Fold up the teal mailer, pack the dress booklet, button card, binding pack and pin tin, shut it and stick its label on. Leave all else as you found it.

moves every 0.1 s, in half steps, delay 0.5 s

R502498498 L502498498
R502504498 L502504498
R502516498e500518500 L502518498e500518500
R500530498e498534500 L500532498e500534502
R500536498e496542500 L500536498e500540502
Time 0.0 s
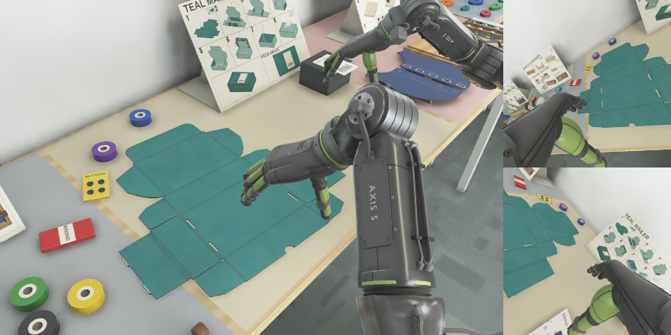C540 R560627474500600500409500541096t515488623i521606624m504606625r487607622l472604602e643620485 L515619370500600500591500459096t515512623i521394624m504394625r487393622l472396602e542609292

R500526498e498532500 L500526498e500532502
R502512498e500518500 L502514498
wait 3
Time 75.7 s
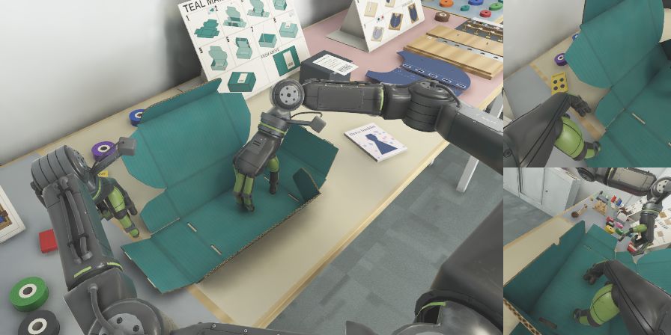C540 R507664418508599488426498432056t515511625i524583625m506581625r490540566l478539560e592621441 L445659396541591492536476410057t515489624i524418625m506417625r490460566l478461559e467622312

L547474496503524516500
L549478514504526518500
Rm498516503 L548488530506526519500
Rt498502500 L542498542507526517500
Rm499516503 L536510545507524515500i501499500
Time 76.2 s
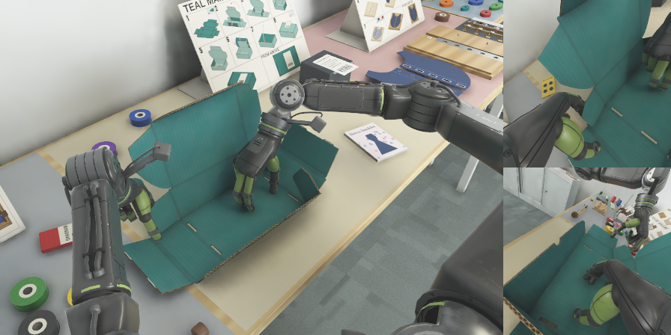C540 R507664418508599488426498432056t515511625i524583625m506581625r490540566l478539560e593621441 L457654390532594490529480406057t515489624i523417625m506417625r490460566l478461559e466622301

Rm499517503 L526522546507524515500
L518532546507522513500
Rt499501499 L509534539507518511500
Rm499517502 L504526518507514509500m500498500
L510506475512510505500e494502453
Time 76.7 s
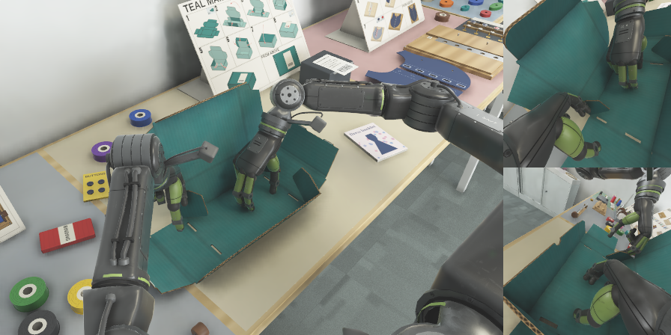C540 R507664418508599488426497432056t515511624i524583625m506582625r490540566l478539560e593621441 L468652397512599490509489401057t515489624i524417626m506418625r490460566l478461559e466622306

Rt498500500m498517502 L516488431514508503500
Rm498517503 L517474401514506501500
Rt498499501 L520468389510504499500
L524470390506502499500
Rt498499501 L531478400m500501500
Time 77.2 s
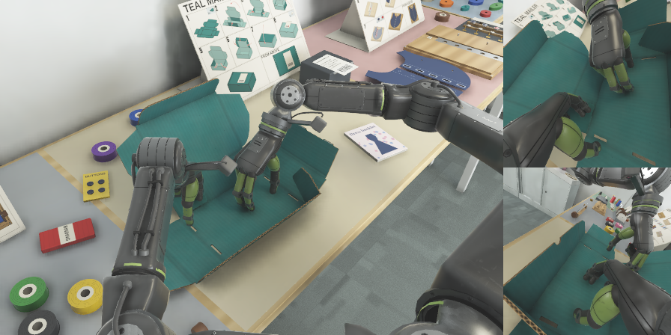C540 R507664418508599487426497433056t515512623i524583625m507582625r490540566l478539560e593621441 L472658404502600496494496400057t515489624i524417626m506418625r490460566l478461559e468626310

Rt498499501m498518503 L541496421
L547516450
L537534489
L522540518
Rt499498501 L503532534
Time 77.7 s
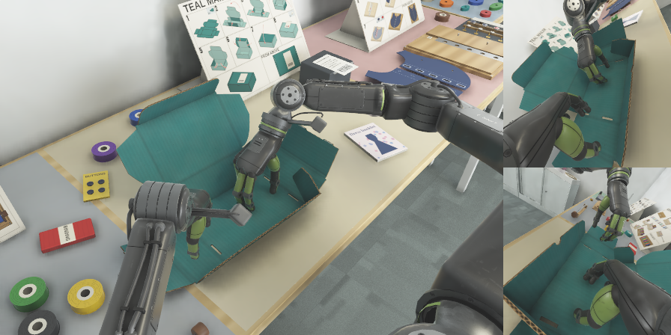C540 R507664418508599488426498433056t515512624i524583625m506582625r490540566l478539560e593621441 L479651375500600506490506401058t515489624i524417626m506416625r490460566l478461559e469622275

Rm499518503 L486518541
L472498542
Rt499497500 L466484543
L471482550e488494545
Re498510498 L483484555e489496553
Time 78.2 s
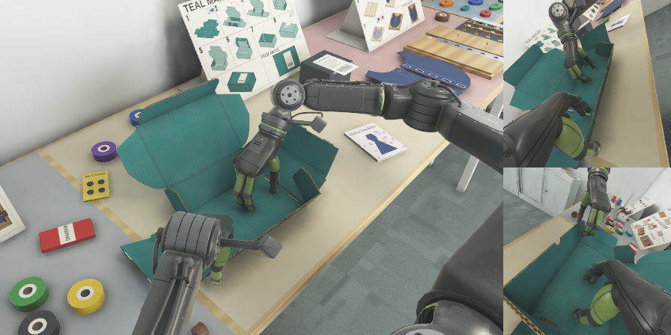C540 R507664418508599488426498433056t514512625i524583625m506582625r490540566l478539560e592621441 L487658372500600506491506401057t515489624i524417626m506417625r490460566l478461559e470624272

Rm500518503 L499486554
Rt499497500 L515488554t499498500
L530494549t499497500
L538500542
L545510532t500496500
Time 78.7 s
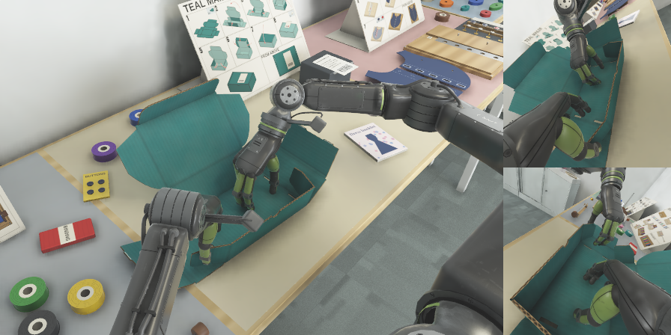C540 R507664418508599488426498433056t515511625i524583625m506582625r490540566l478539560e592621441 L481655384501600505490505401059t515491624i524417626m506417625r490460566l478461559e467625285

L548518522t501496500
L545524512
Rt499496499 L534520503t502498500
Rm499519502 L508508499m501496501
L478494498t503499501
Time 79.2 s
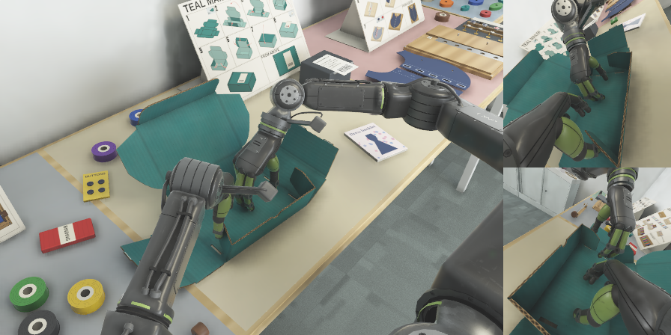C540 R507664418508599488426498433056t515511625i524583625m507582625r490540566l478539560e593620441 L490654395500600505491505401058t513490624i524417626m506417625r490460566l478461559e467626298

Rt498496500 L458482498t502500500m501497500
L448476497t502501500m500497500
Rt498496501m498519503 L447474487498496500500t501502500m500499500
L450470477498490498500t499502500m499501500
L450456475497482492500
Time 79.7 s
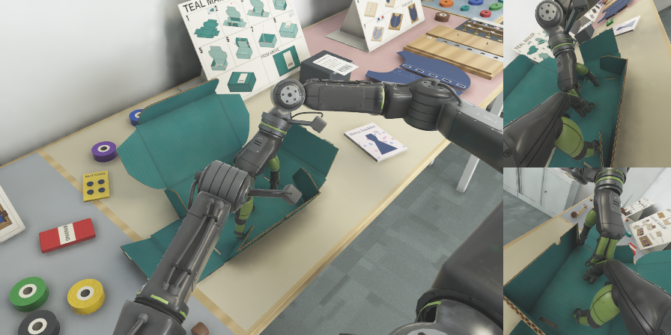C540 R507664418507599487426497433056t515511624i524582625m507583625r490540566l478539560e593621442 L495657396500600505490505401054t515487624i524417626m507418625r490460566l478461559e467628300

L452448480495478486500
Rt498495500 L463448491494478481500e496470498
L476458498493482483500
L488476501495490490500
hold
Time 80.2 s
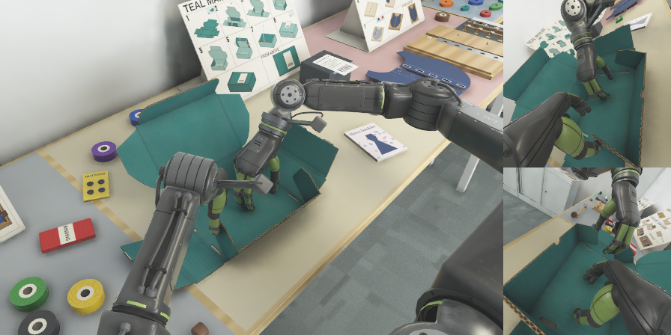C540 R507664418508599487426497433056t515511624i524583625m506583625r490540566l478539560e593621441 L482648392503600504498504400057t515489625i524417626m506416625r490460566l478461559e466623294

L498502504500500500500
hold
Rm499520502 Lt498512500i497490500m498489500r500502502
Lt497512501m498488501r500499506
Lt497517499i498488499m499488501r499499506
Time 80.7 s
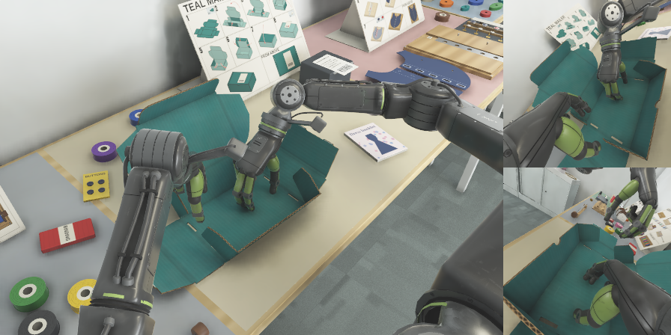C540 R507664418508599487426497433056t515511624i524583625m506582625r490540566l478539560e593621441 L477639390514599501511500401057t515489624i524417626m506417625r490460566l478461559e465619294

Lt497519496i500488498m500488499r498499506
Rt498495501 Lt497520494i500488498m500488499r498498506
Lt498518494i501488497m500488499r499498506
Lt499513494i501488496m500488498r500497506
Lt499509495i501489496m500488497r500497506
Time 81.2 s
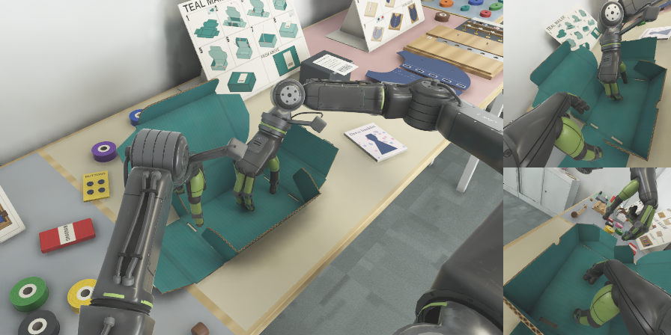C540 R507664418508599487426497433057t515511624i524583625m506582625r490540566l478539560e593621441 L477639390514599502511500401081t513501625i521407626m504405626r490460571l478461559e465619295

Rt499498500i500499500m500507502 Lt499509495i500492497m500490497r500497506
Rt500506499i499496500m500498500r500500498l501500498 Lt499505497i500494497m500493498r500496506
Rt501513498i499493499m500493499r500500497 Li500496497m500495499r500496506
Rt501517498i499493499m500492499l501500497 L498500502m500496500r500496506
Rt500514499i500497500m500493500r500500497l501500497 Li500498500m500497500r500495506
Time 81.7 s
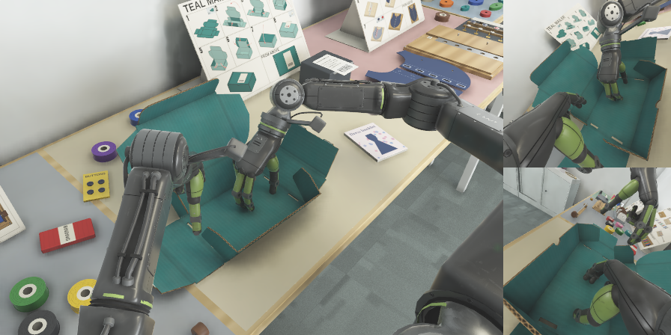C540 R507664418508599488426498433058t515511625i524583625m506584625r490540566l478539560e592620441 L477639390514599502511500401096t510523618i522389622m504389624r488457579l478461559e465619295

Rt500511500i500502501m499495501r500500497 Li500502502r500495506
Rt499507500i500504501m499497501r500500497l501500498 Li500501501r500490509
Rt499505500i500504500r500500497l500500498 L494500501503496494500i500499500r500490508
Ri500503500m499498502r500501498l500501499 L486498501507490485500r500489508
Rt499504500r500502499 L480498498510488479500r500488507
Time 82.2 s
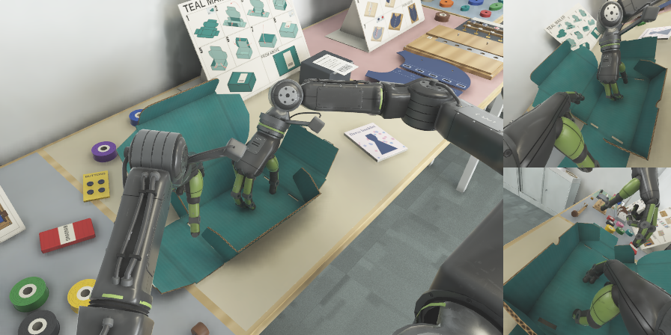C540 R506664418509599488426499433054t516510624i523575624m507583624r490540563l479539557e592620441 L477639390514599502511500401096t509528615i523381617m504377622r488451590l479461559e465619294

Rt499504500i500502500m500499502r500501501l500501501 L480498496512486475500r500487506
Rt499504500r499500502l500500502 L478498496515484471500r499486505
Rr499500503 L476498498515482469500r499486504
Rt499503501l500499502 L478500498515484469500r499490504
Rr500500502 L478502498515484467500r500493503
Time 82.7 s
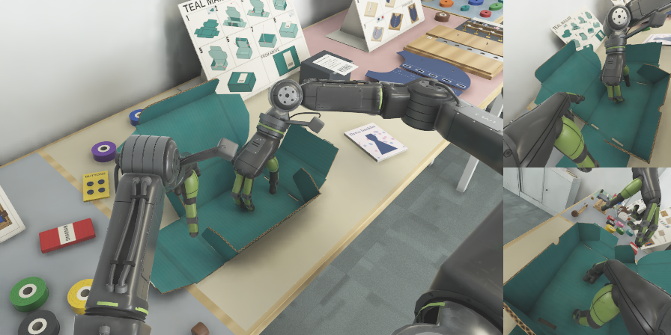C540 R506664417509599488426499432057t516509624i523580625m507582623r490540560l479540554e592620441 L475638389523597507517504401096t509528615i523381618m504377622r488436602l479461559e466620291

Rm499500502 L484508505517484467500r500495503
Rt499504500l501500501 L489516511519484470500r500495503
Rt499506500i500499500m499499501l501500500 L497522516519486472500r500495503
Rt500508500i500498500m500498501r500500498l500501499 L500526520519490472500r500495503
Rl500500498 L504528522518492476500r500495503
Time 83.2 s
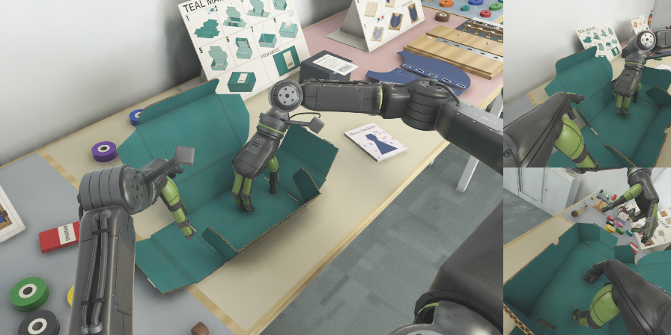C540 R506664417509599488426499433058t516509624i523582625m507582624r490541563l478539557e592620441 L470638388547584526534510406096t509528615i523381618m504377622r487417609l479461559e467625283

Rt500506500i500499500m500499501r500500497 L506532523516492479500r500495502
Rt499505500i500501500m499499502r500501499l501500499 L507532517509494485500r500494502
Rt499504500 L505534507r500494502
Rr500500501 L508528497r500494502
Rt499503500l500500501 L513522491500500500500r500494501e506500480
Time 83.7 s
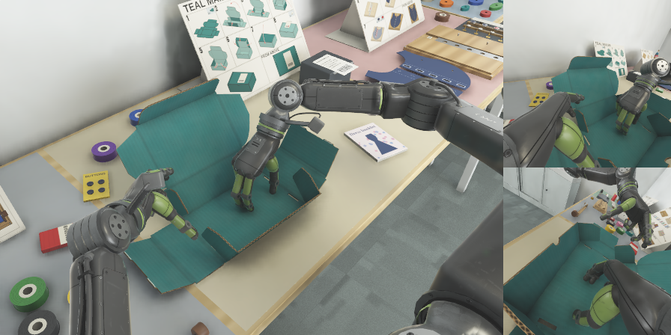C540 R506664417509599489426499433057t516509624i523580625m507582623r490541562l478540556e592620441 L469643393563563545547515413096t509528615i523381618m504377622r487409614l479461559e470633279

Ri500501500m500500502r500500502 L519514486r500494501e504490476
Rr500500502l500500502 L528508480500500502500m498501500r500494501
L532508479500502500500m496504502r499494501
L532512479500504500500m493508503r500494500
L523512486500504500500m490512505r501493499
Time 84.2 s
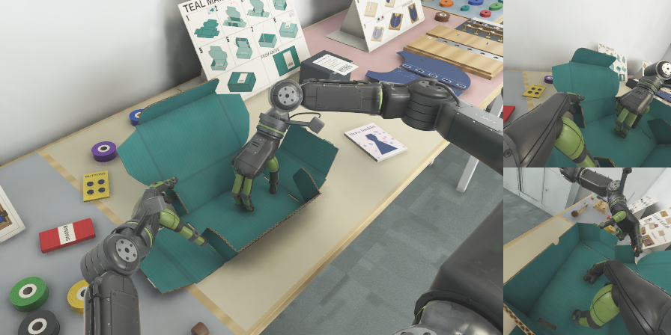C540 R506664417509599488426499432058t516509624i523581625m507582623r490541562l479540556e592620441 L471650394566557550551516415096t509528615i523381618m505376621r487400617l479461559e472637277

Rr500500501 Lm489515506r502492498
Lm489515505r504491498
Lm489512504r505491498
L500510502m489508502r506492498
Rl500500501 Lm488504500r507491497
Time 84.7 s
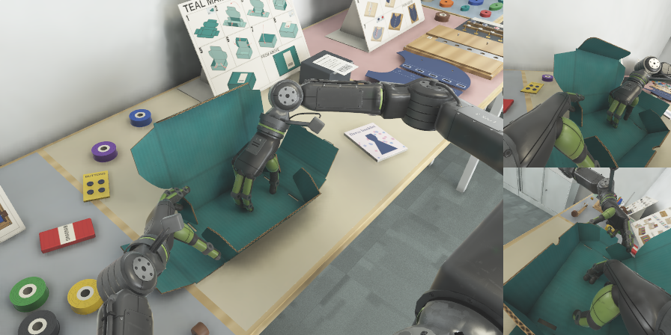C540 R506664417509599488426499433058t516509624i523582625m507582623r490541564l479540558e592620441 L479651388565557551549520415096t509528615i523381618m506375621r485392618l479461559e474635269

R510528505500500496500 Lm488500498r508490496
R509514507502500498500 Lm488498497r509489495
R514488505504504504500 Lm488500498r509489494
R516456503505510508500 Lm488505501r509490495
R522420502504516520500t500499500i500501500r500499501l500499501e560462525 Lm488512505r508493496
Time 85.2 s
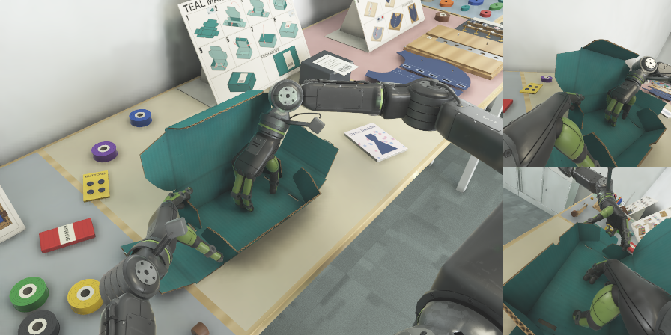C540 R506664417509599489426499433058t516509624i523582625m507582623r490541564l479540558e592620441 L479651388565557551549521415096t509528615i523381618m505380623r486386618l479461559e474635269

R534402503502522528500 Lm489517507r506497499
R532428507498518524500r500500501 Lr503506504
R516470505m500501500l501500500 Lm489512505r503507504
Lm490507502
Lm490501500
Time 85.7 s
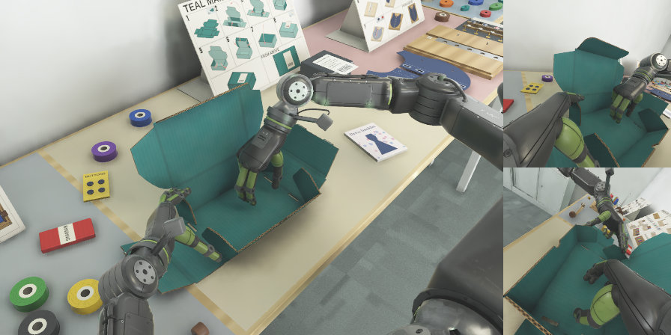C540 R509655418500600492422495438055t515512624i523582625m507582625r490541565l478539559e600616445 L478651388565557551550520416096t509528615i523381618m505370618r488372612l479461559e474635269

R500498500500500500500 L500500500500500500500m489500499
Lm489500499
R504498502 Lm491499499r504504502
Lm493499499r505505503
Lm493498499r505506503
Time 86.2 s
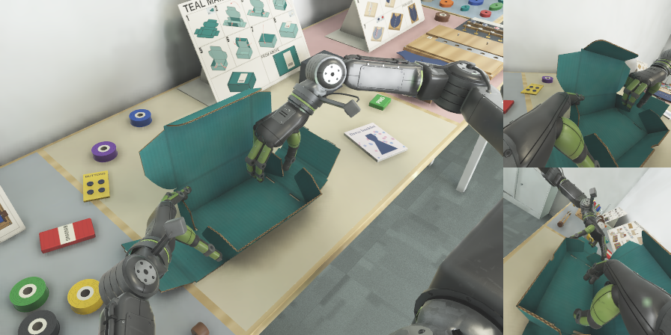C540 R512646419489599492418486444057t515511624i523583625m507583625r490540566l479539559e609614448 L478651388564556552550521416096t509528615i523381618m502379623r489375614l479461559e474635269

R510492503498500504500 L508506501494502495500
R523480512495502510500 L514510499491504493500r504507503
R534470521493502513500 L516514497489506493500m492499498r504508504
R540468524491502515500 Lr503509505
R549470534489500515500 Lm490502500
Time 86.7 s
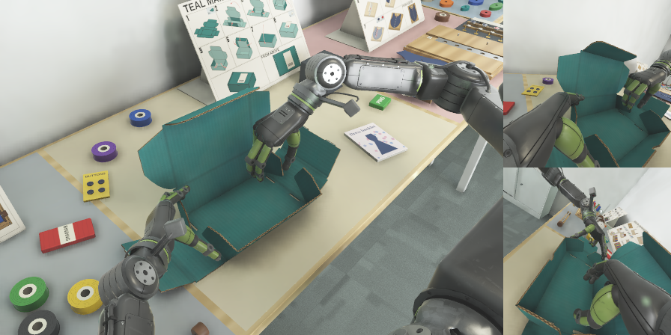C540 R512646419489599492418486444057t515511624i523583625m507583625r490540566l479539559e610614448 L477650388563556553550523416096t509528615i523381618m500378622r487376615l479461559e474635268

R565476556489496515500 L508514501m489504501r502511506
R580482573486494517500e583520497
R587492580484492519500 Lm488504501
R587504582484490519500 Lr503511506
R583518580486490517500 Lr503511506
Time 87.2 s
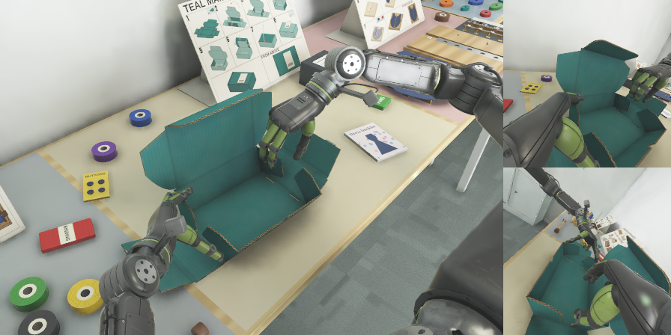C540 R521639424477596485420472447057t515511624i523583625m507583625r490540566l479539559e623617449 L479650387565556551549520415096t509528615i523381618m501376621r489374614l479461559e474635268

R570532568484488517500 Lr503511505
R550554549484486517500e515532491 Lm488503499r503512505
R524570526487488515500e499534494 Lm488502499
R498568502489492511500
R487552489493496505500
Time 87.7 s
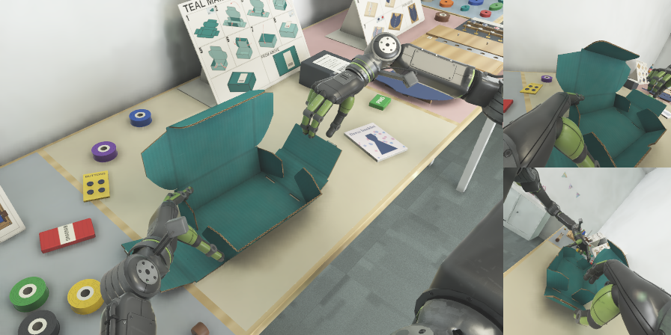C540 R543638445462588471431452446057t515511624i523583625m507583625r490540566l479539559e643624447 L479650387565556551549520415096t509528615i523381618m501377623r488376615l479461559e474634268

R491526493 Lr504512506
Lm487500499
Lm487500498
Lr504513506
Lm487500498
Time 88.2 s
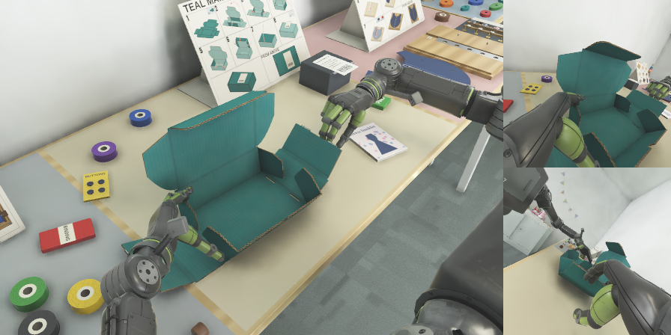C540 R549652450454579458442438446057t515511624i523583625m507583625r490540566l479539559e643633445 L479650388565556551550520416096t509528615i523381618m501379623r489377615l479461559e474634268

hold
R502498500 Lr504514506
hold
Lm487500498
hold
Lm486499498
hold
R491492491 Lr504514506
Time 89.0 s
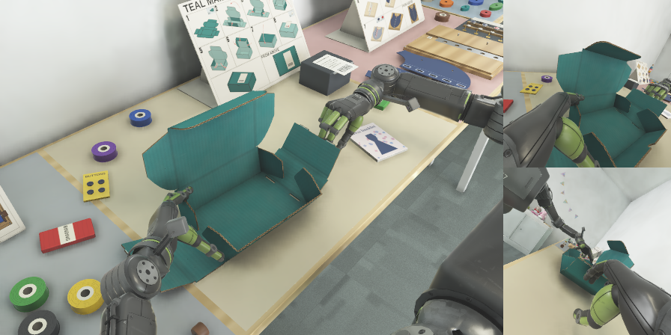C540 R548653449455579459442439446057t515511624i523583625m507583625r490540566l479539559e644633444 L479650387565556551550520416096t509528615i523381618m501378623r489377616l479461559e474634268

R480482478500502500500 Lr504513506
R469472469500504498500 Lm487501499
R463468467 Lm488508502r502500500
R457466462502500498500 Lm489512504r500493497
R457468462502500496500e477484508 Lm490515504r500490495
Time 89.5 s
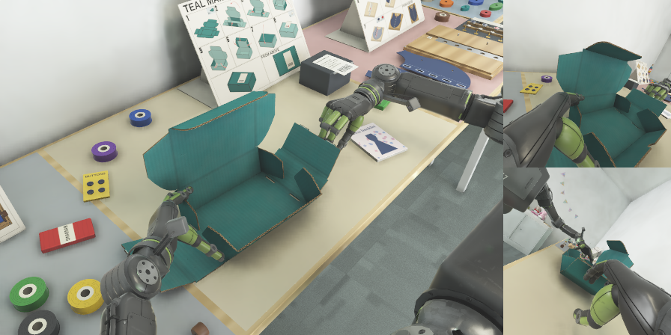C540 R549653449455579459442439446057t515511624i523583625m507583625r490540566l479539559e644633444 L479650388565556551549520415096t509528615i523381618m501377622r489378616l479461559e474635268

R455474462504500496500e475482508 L506520497492502495500m490516505r500491495
R455482462504500496500 L515526493492504495500m491516505r500493496
R459488464505500494500m499500500 L517532489r500493497
R464494471505500494500 L517534487m490516505
R479498482 L521538488490500495500m490518506r500500501
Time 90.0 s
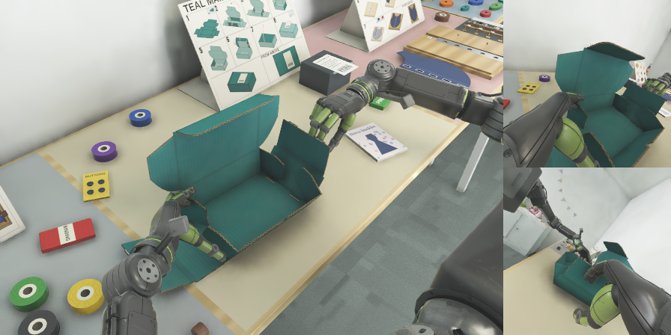C540 R539646440455580460440440447057t515511624i523583625m507583625r490540566l479539559e639631446 L480650388566556550548520415096t509528615i523381618m499374621r492386620l479461559e474635269

R489504491i501505501 L523542490491498493500r500503501
Ri501507501m500506501 L523538494485490491500r501504502
Ri501509501m501507502 L524530500477482486500
Ri501510501m501508502 L524526502476478482500
Ri501512501m501509502 L524526504476478482500m488527510
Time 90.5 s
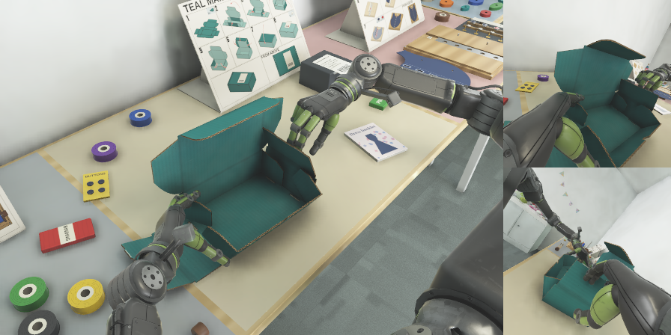C540 R530641432459583463438445444052t515511624i523577625m506578624r490540566l479539559e633628447 L483652386565556551547522415096t509528615i523381618m501372620r490379617l479461559e475635266

Ri501512500m500510501 L518528504477484484500t501503499
Ri501513500 Lt505503499
Ri501515500m500511501 Lt509504498
Ri501516500m501512502 L510530503t511506497
Ri501517500m501513502 L510530501485498485500t512504499
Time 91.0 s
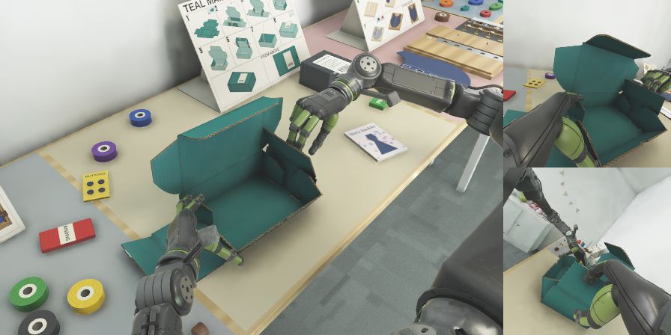C540 R530641432459583463438445445052t515511624i524577625m506579625r490540566l479539559e633629447 L487653387557556560561519423096t507529614i523381618m505366617r491383619l479461559e474629264

Ri501509499m501500500 Lt507500501
Ri501503499m500495499
Ri501500500m499494499
Ri500497500
Ri499495501m500498500
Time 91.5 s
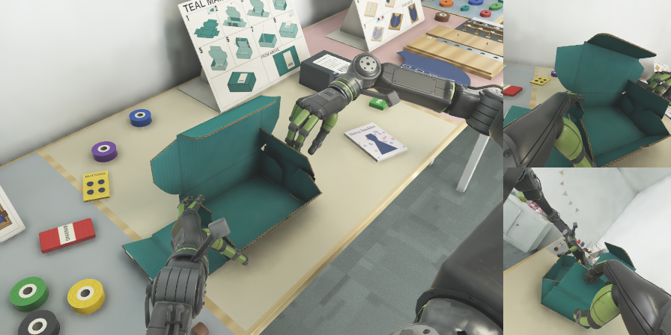C540 R529642431459583463438445445063t515511624i524589625m507589626r490540566l479539559e632629447 L487653387555557561565517426096t507532612i523381618m506367617r491383619l479461559e474630264

Ri499494501m500499500 L508526501
Ri499494501 L508518501
Ri500495500 L510514501
L510514501t492497501
Lt486495501
